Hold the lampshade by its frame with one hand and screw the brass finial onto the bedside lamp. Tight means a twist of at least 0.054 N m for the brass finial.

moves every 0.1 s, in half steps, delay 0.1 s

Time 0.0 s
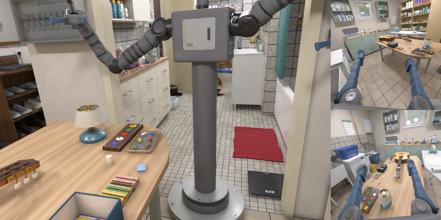C519 R390482536514507401401495486124e420548621 L663520481421507439443528577124e666447516

hold
R503506492500502498500 L493502483498498488500
R507514483499504492500 L483506457493496468500
R513532459501510484500 L468510424487494445500
R518552438500514474500 L454516395482492424500
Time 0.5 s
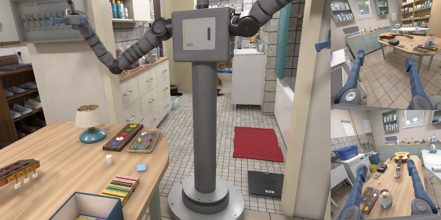C519 R391484533512507401401498488124e422551619 L661520475424516437446538575124e658445509

R525566421499518467500 L447522378480494412500
R528572411500520462500e560572441 L442526369479498403500e271520376
R528572411502522460500e560564441 L442526367479500401500e256544392
R528568415507522459500e554552444 L445526366479504401500e249570411
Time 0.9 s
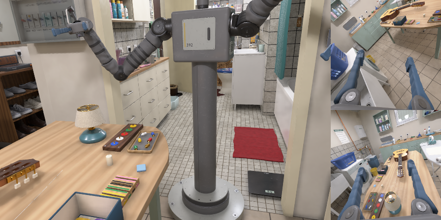C519 R395495520502506400402518499124e430561611 L653523455441544432473568568124e624446490

R523564423511522459500 L445526366479506401500
R521558430515520460500 L447526366479510401500
R518552440518520462500 L448526368477514401500
R512546449520518463500 L448524368477518403500
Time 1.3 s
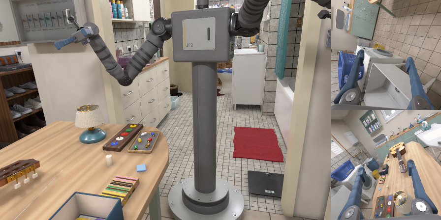C519 R399505508493514401409539512124e436566604 L644528434467562429518578560124e586463481

R509538457524518465500 L450526370475522405500
R506532464528516466500e457458501 L450526372471524406500
R504528472531516469500e439440516 L451530379466528407500
R503522480533516471500e427422527 L450530385462532411500
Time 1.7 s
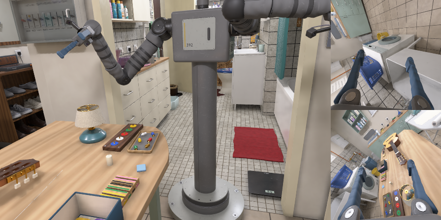C519 R400510502488530405420553527124e431561603 L637532413491563423564563544124e562491483

R500520486535516473500e425410526 L452532397459536414500
R499516492537516473500e423398524 L452534409454540418500
R496514497539514474500e428390519 L451534427450544423500
R496510501538514476500e433386512 L448536443445546426500
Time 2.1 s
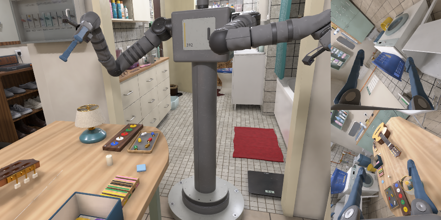C519 R400513499486550414431557545124e419546607 L628538398498546411593532515124e555520490

R497508504538516478500e442384505 L443536464442550430500
R497508506540516478500e452386496 L435536486442552434500
R499510506540518478500e462390486 L426534508443556436500
R499510506540518478500e469398477 L412534530447560437500
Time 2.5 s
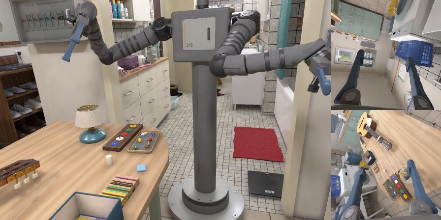C519 R400515500486569429443553562124e410527607 L618545394484522404598495482124e558544499

R501512504540518480500e479406468 L395532550452564436500
R504514501537520482500e486414461 L380530568460568435500
R511520496537520482500e493424456 L366528580466572434500
R516526490535522481500e498434451 L358526587474574433500
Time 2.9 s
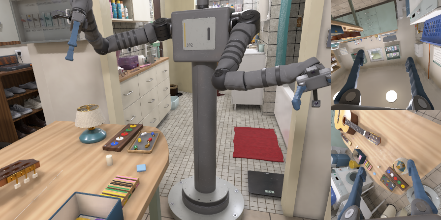C519 R401517500488584447456543579124e407513601 L600550403456512411578455456124e562558510

R523534483533524483500e503444446 L352524590481574432500e546572556
R528542476529526482500e507456442 L350522589485574431500e573584560
R531550471527526484500e511464441 L346526589487574431500
R532554465527526482500e514466439 L344526588488576433500e578558533
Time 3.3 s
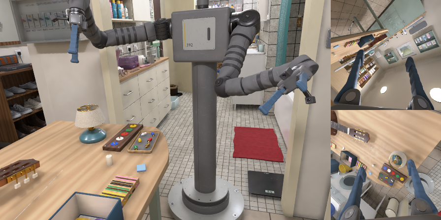C519 R405524496491593464472532590124e408505592 L576554417432526432534428439124e569570519

R530556464527526482500e516466436 L342528586488578433500e573540512
R528554466529526484500e521464432 L347528585488578433500e561522496
R523548471530524487500e526462429 L347530581486578435500e550508480
R516542476532524489500e530458428 L348532577484578435500e548496465
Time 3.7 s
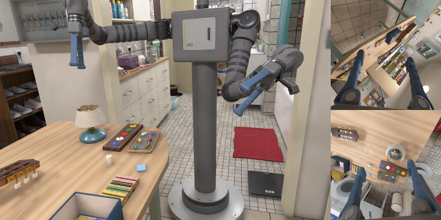C519 R409533491496598481488519597124e411499581 L550559431423549460480421441124e578575521

R513534482530520491500e531460434 L349536571482576436500e555488450
R508526487526518492500e530464442 L351540567480576436500e542476440
R503516492519512495500 L352544563478574436500e525462431
R503510496512508498500 L353550557474572435500e484450437
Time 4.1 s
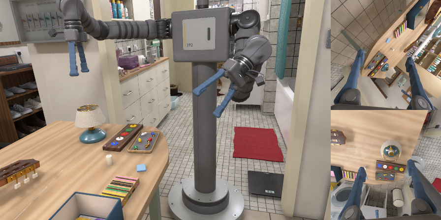C519 R411537488500600497498503600124e416494571 L525565443433573485434432468124e584572513

R500504498508504499500 L356556552472570435500e445442451
R500502498 L357560546470568434500e414436466
L358562542468566432500e397428475
L360564538467564430500e386414480
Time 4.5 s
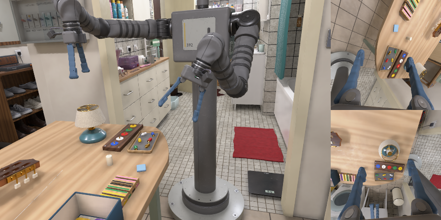C519 R411538488500600500500500600124e417492569 L501575452459591495409459508124e573563507

L371562532470558434500e387406484
L389556523475550439500
L423540512481534454500
L461520502486520473500
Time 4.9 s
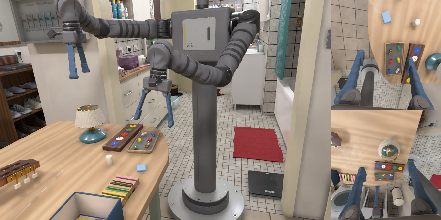C519 R411538488500600500500500600124e417492569 L481585458489599491408494540124e555547505

L489506494
hold
L501498492
hold
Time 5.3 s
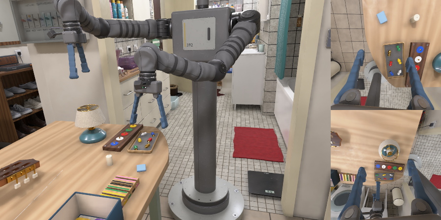C519 R411538488500600500500500600124e417492569 L479586457494599488410500543124e553545505

hold
L498506500500498500460
L495514503500500500460
L491530509500500500460
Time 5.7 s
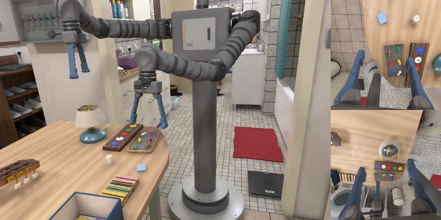C519 R411538488500600500500500600124e417492569 L479586457494599488410500543124e553545505

L484542514
L479556517
L479562519500500500460
L481564515500502500460
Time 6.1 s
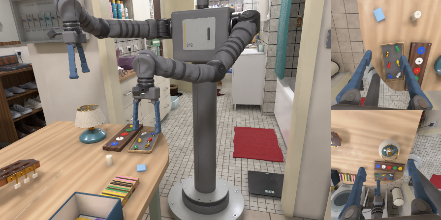C519 R411538488500600500500500600124e417492569 L476594460494599488410500543084e552546506

L486560510500502500460
L493554507500500502460
L498546502498500502460
L500534502498500502472
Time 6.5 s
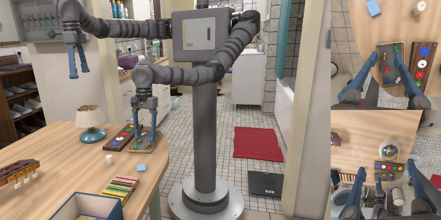C519 R411538488500600500500500600124e417492569 L474603461494599488410500543044e552547507

L500524500500500500500
hold
L500506500
hold
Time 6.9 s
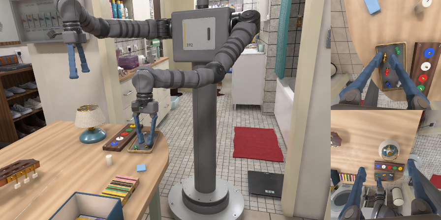C519 R411538488500600500500500600124e417492569 L474606461494599488410500543021e552547508

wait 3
L500502500
L500504500
L500508500
L498510500
L496510501
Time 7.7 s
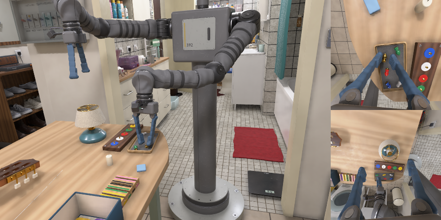C519 R411538488500600500500500600124e417492569 L474607461494599488410500543021e552548508

L493510503
L495510503
L496512501
L498514502
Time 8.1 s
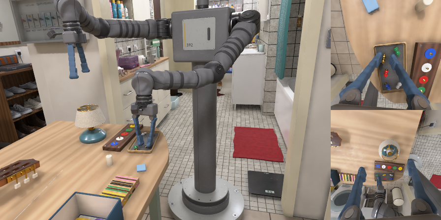C519 R411538488500600500500500600124e417492569 L474608461494599488410500543021e551547508

L500498500
hold
hold
hold
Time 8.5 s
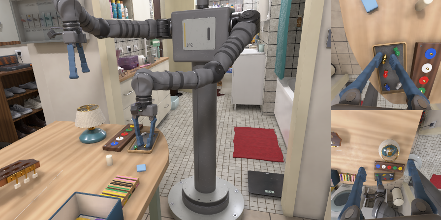C519 R411538488500600500500500600124e417492569 L473609461494599488410500543021e551547508

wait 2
L500500500
L498500502
L496502501
L496504501
L496508501
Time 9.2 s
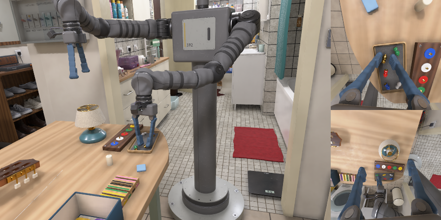C519 R411538488500600500500500600124e417492569 L473608462494599488410500543021e551547508

L498508502
L498510502
L500510502
L500512500
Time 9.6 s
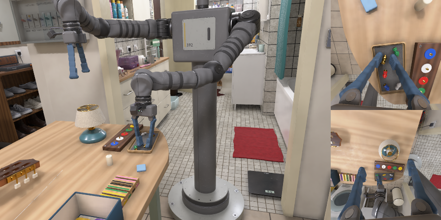C519 R411538488500600500500500600124e417492569 L473610462494599488410500543021e551547508

L500510500
L500510500
L500500500
hold
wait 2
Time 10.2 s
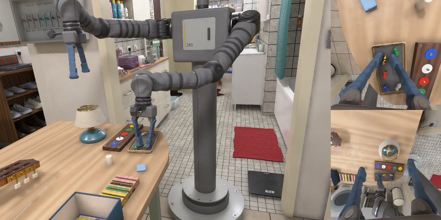C519 R411538488500600500500500600124e417492569 L473610462494599488410500543021e551547508

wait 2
L500500500500500500490
L500500500500500500490
L500500500500500500490
L500500500500500500482
hold
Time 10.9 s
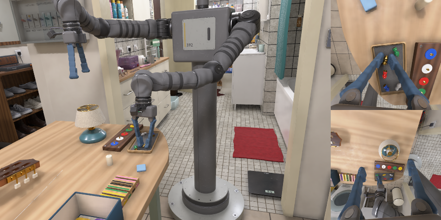C519 R411538488500600500500500600124e417492569 L473610462494599488410500543014e551547508

hold
hold
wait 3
L500494500
L500486500
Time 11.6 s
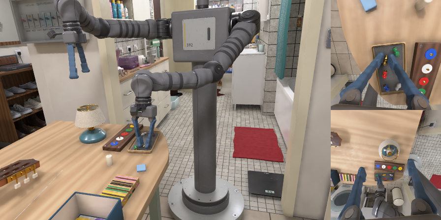C519 R411538488500600500500500600124e417492569 L473610462494599488410500543013e551547508

L500472500500502502500
L496458501499502504500
L491440505498506510500
L483426507497512516500
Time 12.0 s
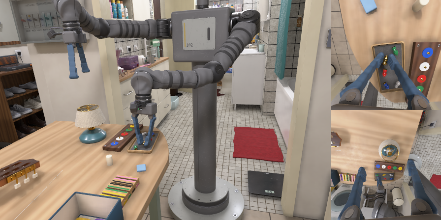C519 R411538488500600500500500600124e417492569 L472607462493599488410499544013e551547508

L476414510494518523500
L468408513493522529500
L463406518493524533500
L458408520492524535500
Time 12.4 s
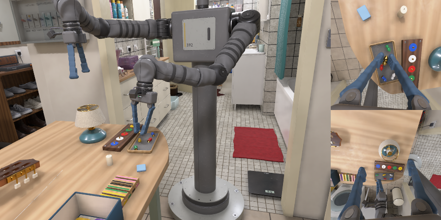C519 R411538488500600500500500600124e417492569 L468592464478597486416489553013e556551507

L452414523490524537500
L445420526490524537500
L438426531488524537500
L432428534486524536500
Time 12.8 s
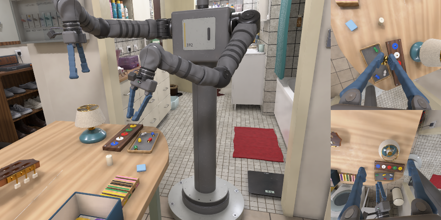C519 R411538488500600500500500600124e417492569 L462580467460590485425478563013e559553507

L430430535484524538500
L429432537483524540500e504514513
L429436537483522540500
L429440537481522540500
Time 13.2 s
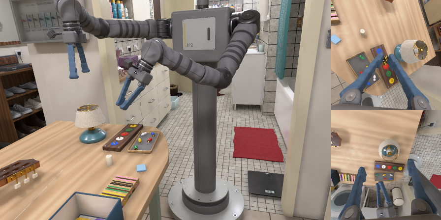C519 R411538488500600500500500600124e417492569 L449567473438577485442469575013e559555508

L430452535481520540500
L432464534480520539500
L434478534480520539500
L434488534478518539500
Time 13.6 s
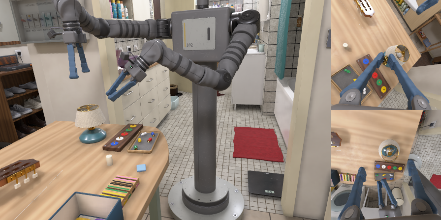C519 R411538488500600500500500600124e417492569 L438559479422561485458467585013e560558510

L436494534478516539500
L436498534475514541500e515518506
L438500535475514541500e517508495
L438500533475514541500e512498486
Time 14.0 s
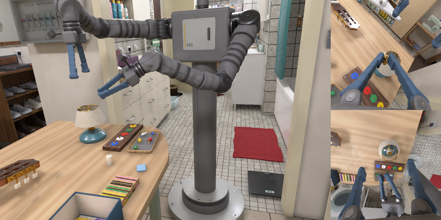C519 R411538488500600500500500600124e417492569 L427558484410541486473471592013e562560512

L442502531476512539500e506492485
L445506528476510539500e498486486
L451512527476508537500e492486489
L456518521476508537500
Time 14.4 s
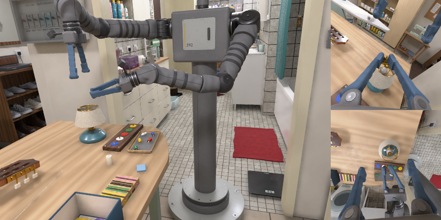C519 R411538488500600500500500600124e417492569 L417558489403519488484480597013e562559510

L464522521478508535500
L471524518480506533500
L480518513484504526500
L486514510487502518500
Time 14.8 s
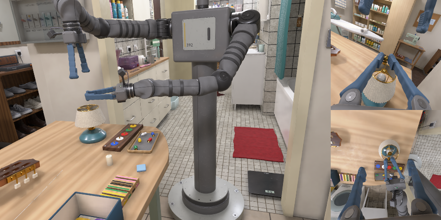C519 R411538488500600500500500600124e417492569 L411562492400499491491489599013e558557511

hold
Le492504511
hold
hold
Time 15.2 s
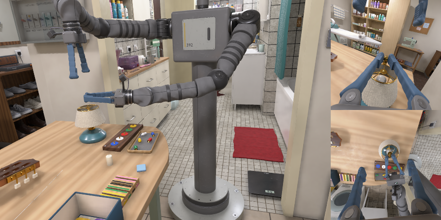C519 R411538488500600500500500600124e417492569 L410563493401493492492493599013e557557513

hold
hold
hold
L500502502
L500504502
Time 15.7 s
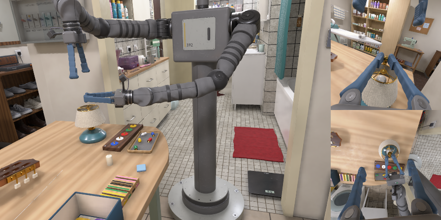C519 R411538488500600500500500600124e417492569 L410563493401493492492493599013e557557513

L500506502
L500510502
L500512502500500498500
L499514504
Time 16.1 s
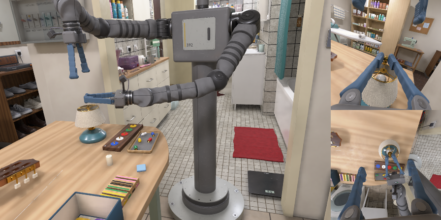C519 R411538488500600500500500600124e417492569 L410565494401493491492493599013e556557514

L499514504e499504508
L500514502e498506510
L500512502e498506510
L500510500e499504508
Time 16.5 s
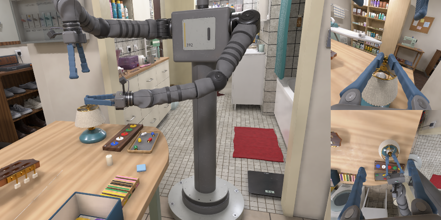C519 R411538488500600500500500600124e417492569 L410567494401494492492493599013e556558515

L500508500e499504506
L500506498e499502504
L500506500e499502504
L500506500e499502504
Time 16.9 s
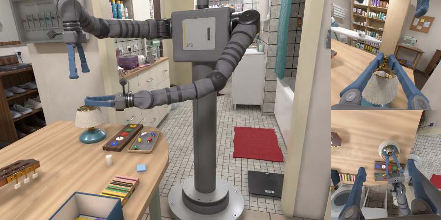C519 R411538488500600500500500600124e417492569 L410568494401494491492493599013e556559516

L500506500e499502504
Le500500502
hold
L498504500500500498500
hold
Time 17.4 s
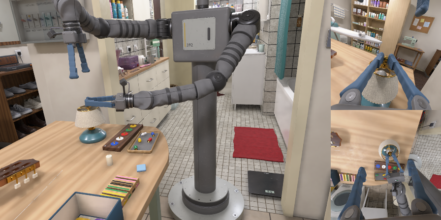C519 R411538488500600500500500600124e417492569 L410568494401494491492493599012e556559516

L500500500500500500500
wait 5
R500508502500500500460 L498500500500500498540
R499518504500500500460 L498500500500500498540
R500534510500500500460 L498500500500500498540
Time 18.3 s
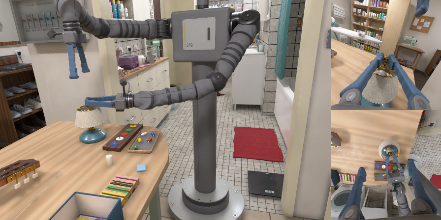C519 R411539488500600500500500600123e417493569 L410568494401494491492493599012e556559516

R500550514500500500460 L498500500500500498540
R499570518500500500460 L498502502497502495540
R499582520500500500460 L498506502494500489540
R499584520500500500460 L498512500493500483540
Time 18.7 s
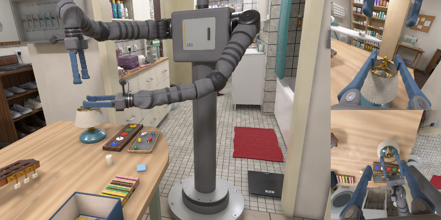C519 R411547490500600500500500600073e415499572 L410568494400496492492494600053e556558515

R499580518500500500468 L498516500491500480540
R500570514 L498516500493500483540
R501560508 L498512500496500489540
R499552506 L500510502497500493540
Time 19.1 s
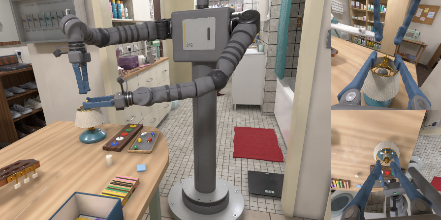C519 R411559493500600500500500600028e414506576 L409570494400505492492499600053e556556512

R500546502 L500504500499500496540
R500542500 L500506498500500498529
R500534500
R500526500 L500500500500500500500
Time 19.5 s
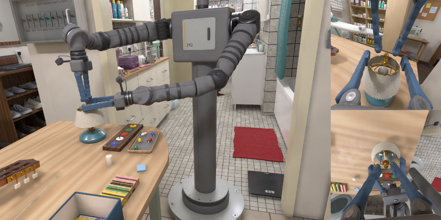C519 R411567493500600501500499600028e414510576 L409571494401507492492500600093e556555512

R500518500
hold
hold
R500502500
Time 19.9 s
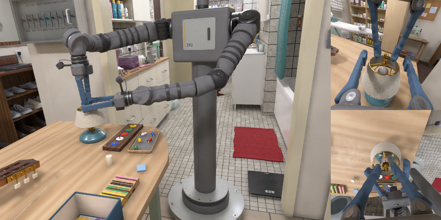C519 R411570493500600500500500600028e414511576 L409571494401507492492500600108e556555512

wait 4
L500500500500500500479
hold
hold
hold
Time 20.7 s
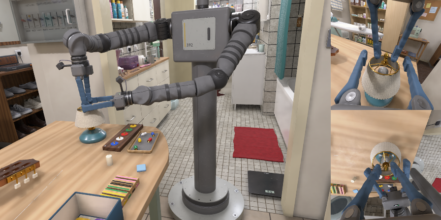C519 R411570493500600500500500600028e414511576 L409571494401507492492500600099e556555512

hold
hold
L500502500500500500497
L500502500500500500496
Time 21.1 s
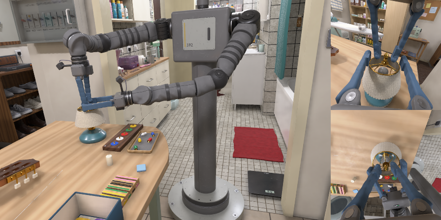C519 R411570493500600500500500600028e414511576 L409571494401507492492500600087e556555512

hold
hold
L500502498500500500517
hold
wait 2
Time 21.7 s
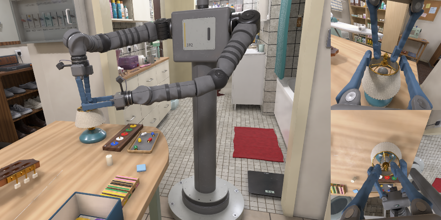C519 R411570493500600500500500600028e414511576 L409571494401506492492500600085e556555512

hold
hold
L500500502
L500504500
